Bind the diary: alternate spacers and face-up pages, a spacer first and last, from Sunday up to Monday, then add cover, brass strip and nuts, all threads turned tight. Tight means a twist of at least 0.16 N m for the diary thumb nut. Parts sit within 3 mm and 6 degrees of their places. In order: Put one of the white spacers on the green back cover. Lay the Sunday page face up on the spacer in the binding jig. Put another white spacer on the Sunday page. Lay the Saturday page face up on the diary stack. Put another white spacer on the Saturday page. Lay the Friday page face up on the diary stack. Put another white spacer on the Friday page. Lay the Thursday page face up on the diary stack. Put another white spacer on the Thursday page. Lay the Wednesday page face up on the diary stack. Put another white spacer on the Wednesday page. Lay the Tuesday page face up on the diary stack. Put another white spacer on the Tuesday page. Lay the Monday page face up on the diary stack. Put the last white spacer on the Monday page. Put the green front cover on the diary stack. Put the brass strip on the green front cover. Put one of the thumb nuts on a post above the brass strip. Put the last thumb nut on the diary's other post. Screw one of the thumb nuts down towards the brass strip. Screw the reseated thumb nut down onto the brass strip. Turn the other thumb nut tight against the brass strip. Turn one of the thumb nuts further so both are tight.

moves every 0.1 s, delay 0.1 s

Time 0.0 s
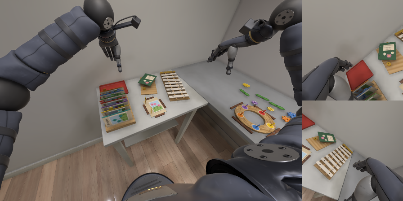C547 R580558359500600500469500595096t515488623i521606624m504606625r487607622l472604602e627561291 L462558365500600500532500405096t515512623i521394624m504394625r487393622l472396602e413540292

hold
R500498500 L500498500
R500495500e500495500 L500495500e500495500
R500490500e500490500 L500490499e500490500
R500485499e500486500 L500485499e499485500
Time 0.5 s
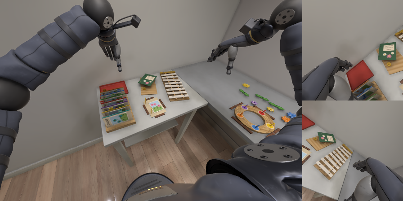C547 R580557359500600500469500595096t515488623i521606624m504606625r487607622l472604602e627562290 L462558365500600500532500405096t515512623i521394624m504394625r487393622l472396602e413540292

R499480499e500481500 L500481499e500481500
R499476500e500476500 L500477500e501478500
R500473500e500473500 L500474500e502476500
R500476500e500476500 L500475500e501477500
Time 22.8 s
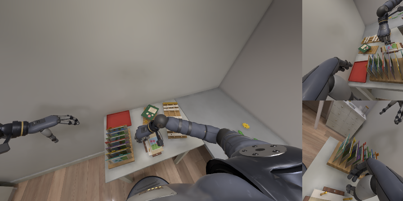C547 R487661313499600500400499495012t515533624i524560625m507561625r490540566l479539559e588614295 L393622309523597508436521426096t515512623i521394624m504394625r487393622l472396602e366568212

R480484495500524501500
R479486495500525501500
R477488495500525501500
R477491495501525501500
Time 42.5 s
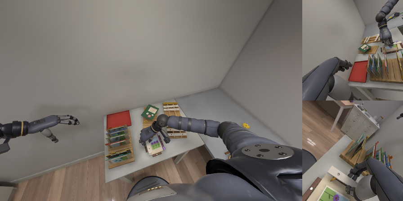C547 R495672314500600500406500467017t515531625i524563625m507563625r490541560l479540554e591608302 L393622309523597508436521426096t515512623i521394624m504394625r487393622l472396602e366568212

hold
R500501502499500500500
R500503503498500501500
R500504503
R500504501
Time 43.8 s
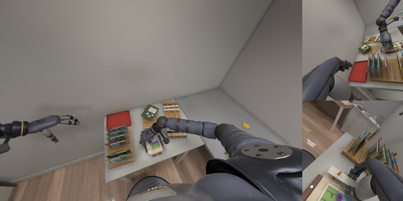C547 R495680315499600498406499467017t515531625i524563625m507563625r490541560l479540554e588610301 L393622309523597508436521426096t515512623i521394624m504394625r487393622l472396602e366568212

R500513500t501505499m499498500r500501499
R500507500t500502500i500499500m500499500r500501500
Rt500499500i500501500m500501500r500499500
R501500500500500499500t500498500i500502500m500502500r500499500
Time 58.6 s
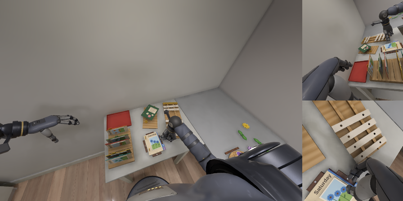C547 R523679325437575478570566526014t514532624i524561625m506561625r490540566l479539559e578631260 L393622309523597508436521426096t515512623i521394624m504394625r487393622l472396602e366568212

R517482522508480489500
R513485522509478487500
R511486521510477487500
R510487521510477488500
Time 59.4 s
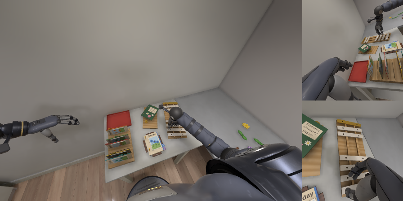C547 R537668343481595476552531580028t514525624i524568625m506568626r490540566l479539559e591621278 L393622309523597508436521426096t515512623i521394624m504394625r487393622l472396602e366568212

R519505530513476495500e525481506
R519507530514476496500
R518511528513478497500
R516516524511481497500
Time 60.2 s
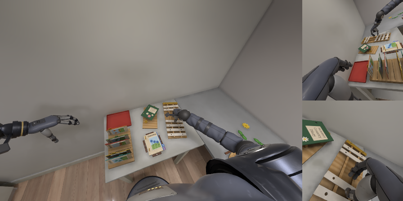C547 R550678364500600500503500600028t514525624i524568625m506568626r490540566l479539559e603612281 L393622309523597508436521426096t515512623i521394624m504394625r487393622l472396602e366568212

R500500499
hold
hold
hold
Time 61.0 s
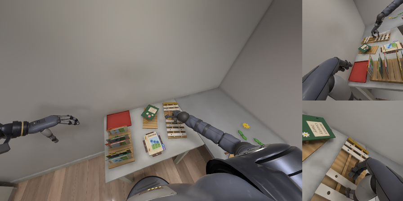C547 R550682364500600499503500600028t514525624i524568625m506568626r490540566l479539559e601614280 L393622309523597508436521426096t515512623i521394624m504394625r487393622l472396602e366568212

R500508500
hold
hold
Rt501504500i500497500m500495500
Rt501510500i500490500
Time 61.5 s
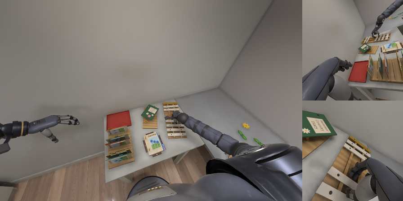C547 R550685364500600500504500600028t514525624i524568625m506568626r490540566l479539559e600615280 L393622309523597508436521426096t515512623i521394624m504394625r487393622l472396602e366568212

Rt500505500i500493500m500494499
Rt500501500i500498500m500494500
Rt501503499i500499499m500498499r500500499
Rt501508498i499498499r500500497l500500498
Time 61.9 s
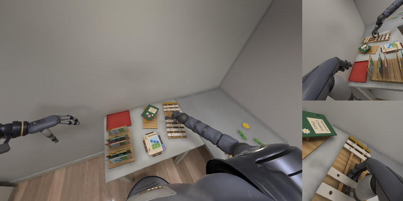C547 R550685364500600500504500600019t515529625i524562626m506563626r490540566l479539559e600615280 L393622309523597508436521426096t515512623i521394624m504394625r487393622l472396602e366568212

hold
Ri499496499m500498499r500500497l500500497
Rt500506499m500497499r500500497
Rr500500497l500500498
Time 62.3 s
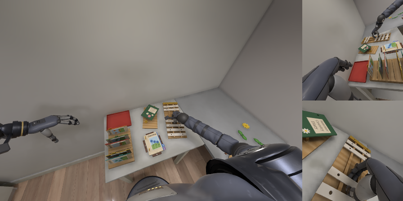C547 R550685364500600500504500600018t515530624i523563625m507564625r490540563l479539557e600615280 L393622309523597508436521426096t515512623i521394624m504394625r487393622l472396602e366568212

Rl500501498
R500499500
R500491499t501506498r500501498l500501498
R499481498500499500500
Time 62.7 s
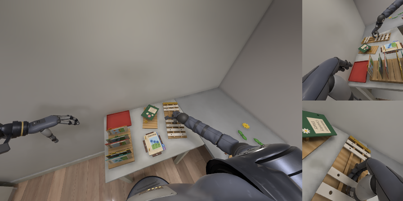C547 R550685364500600500504500600018t515530624i523562625m507563625r490540561l478540555e600615280 L393622309523597508436521426096t515512623i521394624m504394625r487393622l472396602e366568212

R493476493500493500500
R486476488500486500500
R482478484500482500500
R482480484500481500500e516482506
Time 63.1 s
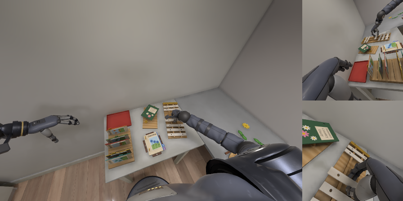C547 R547676361500600500493500600018t515530624i523562625m507563625r490541559l478541553e605611280 L393622309523597508436521426096t515512623i521394624m504394625r487393622l472396602e366568212

R481483483499481500500
R481485484499481501500
R481488483500481501500
R482490484500481500500
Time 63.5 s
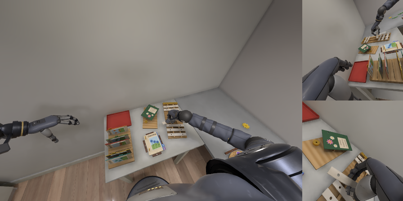C547 R539668354501600499466501594018t515530624i523562625m507563625r490541559l478541553e610604283 L393622309523597508436521426096t515512623i521394624m504394625r487393622l472396602e366568212

R482493483500481500500
R481496483500481501500
R481498483499481501500
R482499484499481500500
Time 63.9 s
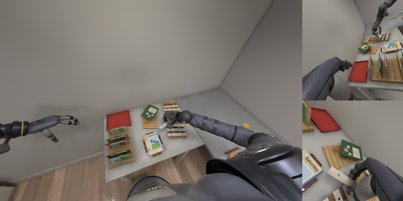C547 R531665346500600500441500580018t515530624i523562625m507563625r490541559l478541553e612600285 L393622309523597508436521426096t515512623i521394624m504394625r487393622l472396602e366568212

R481499484500481500500
R481500483500481500500
R481500483500481500500
R481500483500481501500
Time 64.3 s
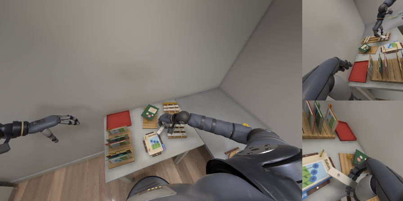C547 R523665339501600500420501561018t515530624i523562625m507563625r490541559l478541553e611599289 L393622309523597508436521426096t515512623i521394624m504394625r487393622l472396602e366568212

R481500483499481501500
R482501483499481500500
R482501484500481500500
R482501484500481500500
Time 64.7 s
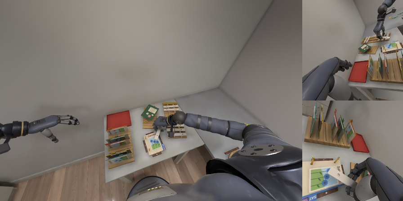C547 R515665332500600500407500536018t515530624i523562625m507563625r490541559l478541553e608599294 L393622309523597508436521426096t515512623i521394624m504394625r487393622l472396602e366568212

R481500483499481500500
R481500483500481500500
R481500483500481501500
R482500483500481501500
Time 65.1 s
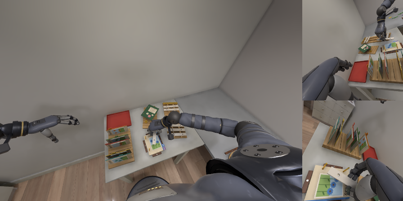C547 R507666325501600500400501508018t515530624i523562625m507563625r490541559l478541553e603600298 L393622309523597508436521426096t515512623i521394624m504394625r487393622l472396602e366568212

R482500483499481500500
R482501484499481500500
R484505486500484500500
R488511489500487500500
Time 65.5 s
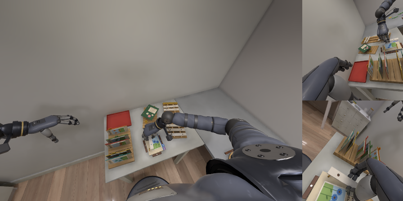C547 R499666318500600499402500479018t515530624i523562625m507563625r490541559l478541553e596603303 L393622309523597508436521426096t515512623i521394624m504394625r487393622l472396602e366568212

R493514493500493500500
R498515497500498500500
R500510500
R500504500
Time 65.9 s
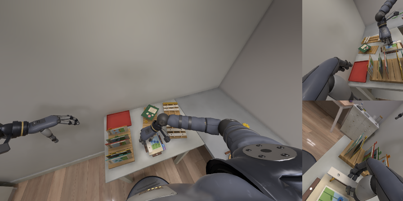C547 R495671314500600500405500468018t515530624i523562625m507563625r490541559l478541553e591606304 L393622309523597508436521426096t515512623i521394624m504394625r487393622l472396602e366568212

hold
hold
hold
R501501501500501501500
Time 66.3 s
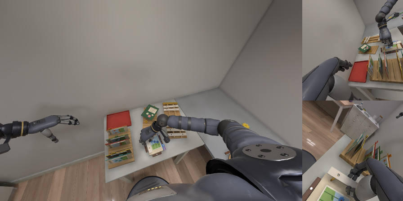C547 R495672314500600500405500468018t515530624i523562625m507563625r490541559l478541553e591606303 L393622309523597508436521426096t515512623i521394624m504394625r487393622l472396602e366568212

R501503501499502501500
R501504501
R500504500
Rt502506499i500497499m499497499r500501500
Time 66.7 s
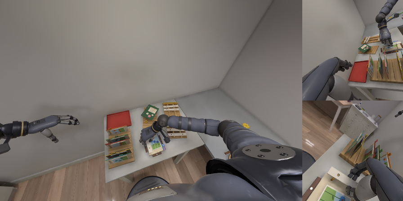C547 R495674315499600499405499470018t515530624i523562625m507563625r490541559l478541553e591606303 L393622309523597508436521426096t515512623i521394624m504394625r487393622l472396602e366568212

hold
hold
R500506500
R500512500
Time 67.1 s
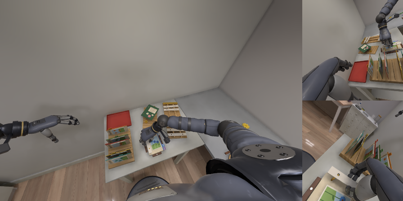C547 R495674315499600499405499470018t516530624i524563625m506563625r490542559l478541553e591607303 L393622309523597508436521426096t515512623i521394624m504394625r487393622l472396602e366568212

R500517500
R500517500
R500516499
R500512500t500505499i500498500m500498500
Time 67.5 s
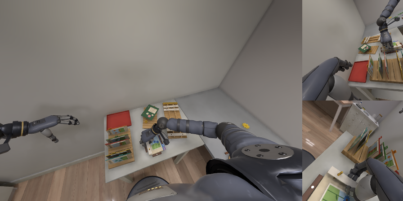C547 R495681315499600499405499470018t516530624i524563625m506563625r490542559l478541553e589609302 L393622309523597508436521426096t515512623i521394624m504394625r487393622l472396602e366568212

Rt500502500i500499500m500499500
Rt500499500i500501500m500501500
Rt500498500i500502500m500502500
Rt500497500i500503500m500504500
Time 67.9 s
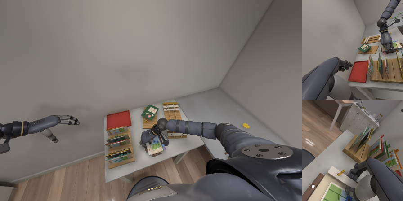C547 R495683315499600499405499470020t515529625i524564625m506564626r490542559l478541553e588610301 L393622309523597508436521426096t515512623i521394624m504394625r487393622l472396602e366568212

Rt500496500i500504500
Rt500497500m500503500r500500502l500500502
Rr500498503
Rr500498504
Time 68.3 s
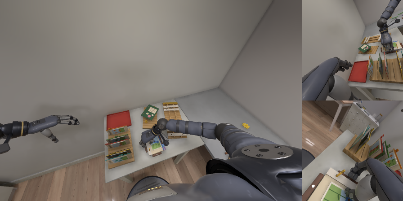C547 R495683315499600499405499470028t515525625i524568625m506568626r490542560l478541554e588610301 L393622309523597508436521426096t515512623i521394624m504394625r487393622l472396602e366568212

Rr500498503l500500502
Rr500500502
Rr500500502l500500502
Rr500501502l501499503
hold
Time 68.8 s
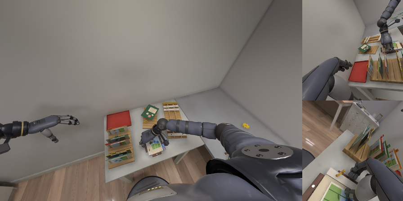C547 R495683315499600499405499470028t515525625i524568625m506568626r490540565l478541557e588610301 L393622309523597508436521426096t515512623i521394624m504394625r487393622l472396602e366568212

Rl501499502
R500499500t500505500i500495500m500495500
R500491500t500506500m500494500
R500481499i500494500m500494500
R498467498500503501500i500498500m500499500
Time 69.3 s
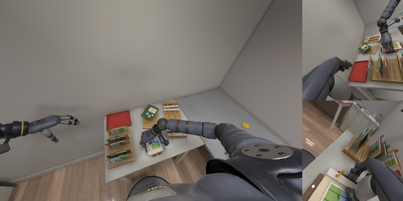C547 R495682315499600499405499470021t515528625i524564626m506564626r490540566l479539560e589609301 L393622309523597508436521426096t515512623i521394624m504394625r487393622l472396602e366568212

R494459497500507501500t500505499i499497499m500497499r500500499l500500499
R489463493500515500500t500503500i500499500m500498500r500500501l500499500
R483471489500521500500t500503499i500498500m500497499r499500500l500500499
R481477487500525501500t500499500i500501500m501500500r500500501l500500501
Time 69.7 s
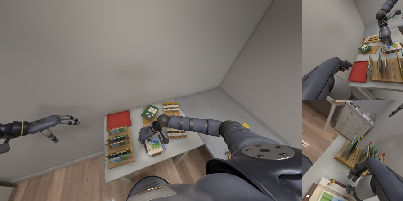C547 R493667313499600499402498481012t515533624i524561625m506561625r490540565l479539559e592606302 L393622309523597508436521426096t515512623i521394624m504394625r487393622l472396602e366568212

R480479488500526501500t500499500i499500500m500501500
R480481487500526501500i500501500
R480483487501526501500i500499500
R479485487501526501500
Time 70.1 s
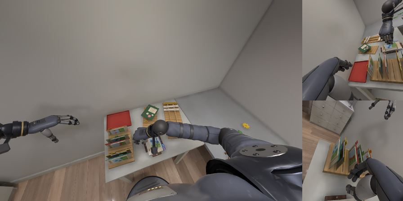C547 R484658308497600500402497517013t515533624i523561625m506561625r490540566l479539560e589614295 L393622309523597508436521426096t515512623i521394624m504394625r487393622l472396602e366569212

R478487487501526501500
R477490486501526501500
R476493485501525500500
R475496485501525500500i500501500e455520471
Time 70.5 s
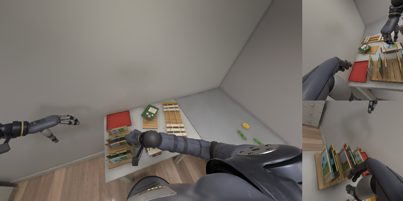C547 R475652302496600502416495553013t515533624i523560625m506561625r490540566l479539560e576626283 L393622309523597508436521426096t515512623i521394624m504394625r487393622l472396602e366568212

R474498484501526500500e454516470
R473500484501526500500
R473501483501525500500
R474501483502524500500e455503475
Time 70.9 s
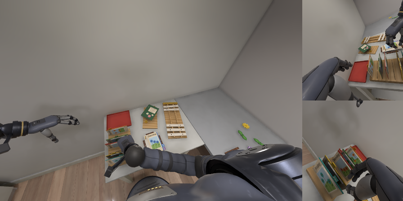C547 R464651296497600504442495581013t515533624i523561625m506561625r490540566l479539560e556633270 L393622309523597508436521426096t515512623i521394624m504394625r487393622l472396602e366568212

R476501485502522500500e460498490
R483506490501516500500e474496503
R491510496500509500500e488497509
R498508499500504500500e497499507
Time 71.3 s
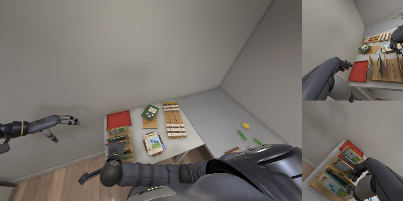C547 R454652290498600507469493595013t515533624i523561625m506561625r490540566l479539560e540633265 L393622309523597508436521426096t515512623i521394624m504394625r487393622l472396602e366568212

hold
hold
hold
R500507500e503499507
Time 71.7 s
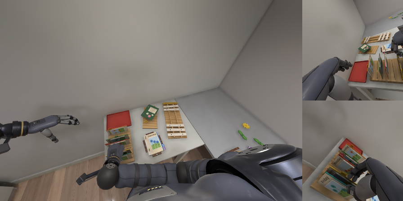C547 R454654289498600507473493596013t515533624i523561625m506561625r490540566l479539560e538632266 L393622309523597508436521426096t515512623i521394624m504394625r487393622l472396602e366568212

R500514500500499501500e505498513
R500518501e506499510
R501519501e505501503
R501518499e504501499
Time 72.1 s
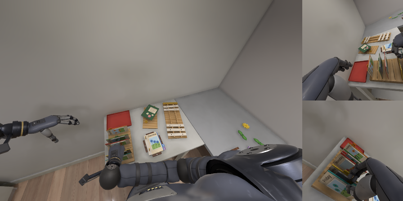C547 R454659289498600507472492596013t515533624i523561625m506561625r490540566l479539560e540632269 L393622309523597508436521426096t515512623i521394624m504394625r487393622l472396602e366568212

R500515499
R500508500
R500503500
hold
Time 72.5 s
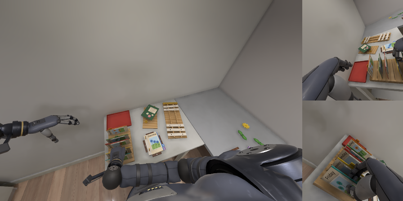C547 R454665289498600507472493596013t515533624i523561625m506561625r490540566l479539560e542632269 L393622309523597508436521426096t515512623i521394624m504394625r487393622l472396602e366568212

Rt500503500i500496500m500496500
Rt500504500m500495500
Ri500495500m500495500
Rt499504500i500495500m500495500
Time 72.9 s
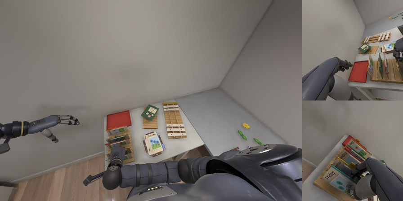C547 R453665289498600507472493596008t516535624i524558625m506558625r490540566l479539560e542632269 L393622309523597508436521426096t515512623i521394624m504394625r487393622l472396602e366568212

Ri500495500m500495500
Rt500499500m500499500
Rt501507498i499497499m500497498r500500499l500500499
Rt502516494i498495497m500494496r500500497l500500497
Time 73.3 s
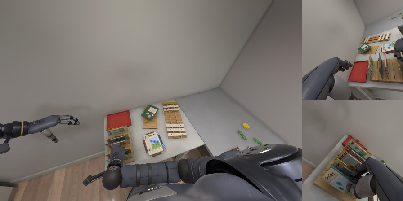C547 R453665289497600507472493596003t515535625i524554626m506554626r490540566l479539560e542632269 L393622309523597508436521426096t515512623i521394624m504394625r487393622l472396602e366568212

Rt502522491i498493496m500492495l501500497
Rt502520492i498492496r500500497l501501497
Ri498490496m499491495r500500497l501501497
Rt502518493
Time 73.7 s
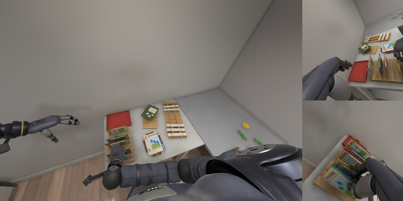C547 R453665289498600507472493596001t516539624i523554625m507554625r491540563l479539557e542632269 L393622309523597508436521426096t515512623i521394624m504394625r487393622l472396602e366568212

Rr500500497l500500498
R501498500
R501491500r499500497l500500498
R501481500
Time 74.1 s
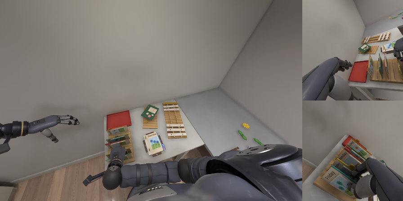C547 R454665289498600507472493596001t516538624i523554625m507554625r491540560l479540554e542632269 L393622309523597508436521426096t515512623i521394624m504394625r487393622l472396602e366568212

R505468502499500502500
R512458504499500504500r500501498l500501499
R519454505498500506500e510499510
R524453507497500507500
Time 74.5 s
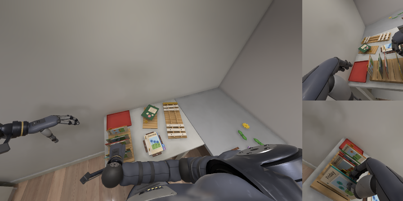C547 R456652290494600506472493596001t516538624i523554625m507554625r490540558l479540552e543632270 L393622309523597508436521426096t515512623i521394624m504394625r487393622l472396602e366568212

R527457509497503509500i499491497r500502499l500501499
R529464511496508510500
R528480512494514510500
R525494513493518509500
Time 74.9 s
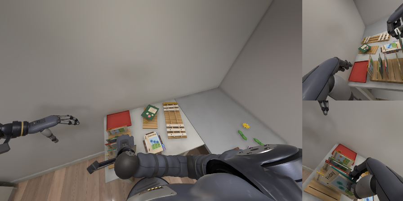C547 R466634293482598502478494597001t516538624i524554625m507554625r490542556l478542551e549632272 L393622309523597508436521426096t515512623i521394624m504394625r487393622l472396602e366568212

R524502513492520508500e516503487
R523505513492520508500
R523507514491520508500
R523507513490519508500
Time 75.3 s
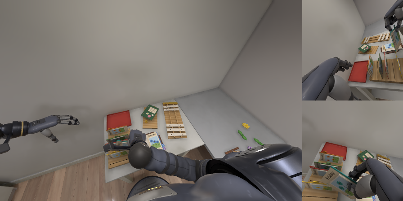C547 R477633299469595498506505600001t516538624i524554625m507554625r490543556l478542551e556633267 L393622309523597508436521426096t515512623i521394624m504394625r487393622l472396602e366568212

R523508513489519508500
R522509513488518507500
R521510513487517507500
R521511513486517507500e505500489
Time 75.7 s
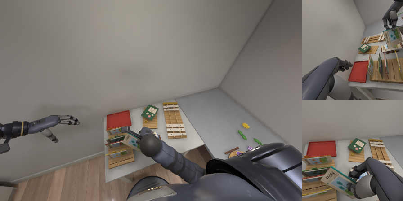C547 R486637304456590493532523592001t516538624i524554625m507554625r490543556l478542551e560634258 L393622309523597508436521426096t515512623i521394624m504394625r487393622l472396602e366568212

R521513512485516507500e510499499
R521514512484515507500e516498507
R521514512484514508500e521497510
R521514513483513509500e523496509
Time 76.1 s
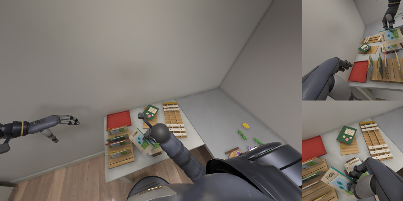C547 R494642309444582485548546574001t516538624i524554625m507554625r490543556l478542551e564634257 L393622309523597508436521426096t515512623i521394624m504394625r487393622l472396602e366568212

R521516512483511510500e517497500
R520517511483510511500e509498491
R519519511483509513500e505499488
R518520511483507514500
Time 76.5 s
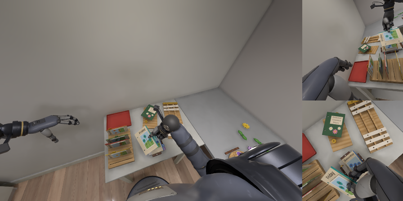C547 R502648314430567477550570551001t516538624i524554625m507554625r490543556l478542551e571632257 L393622309523597508436521426096t515512623i521394624m504394625r487393622l472396602e366568212

R518522510484505515500
R518522510484504516500
R517523510485503517500
R515522509486503517500
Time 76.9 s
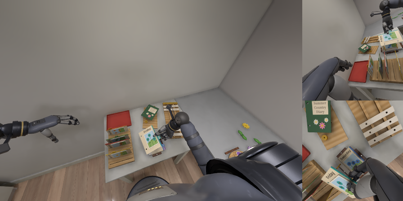C547 R510656318415543470536590527001t516538624i524554625m507554625r490543556l478542551e573632254 L393622309523597508436521426096t515512623i521394624m504394625r487393622l472396602e366568212

R514521508487503516500
R512521507488502514500
R508521504492501509500
R504518502496501504500
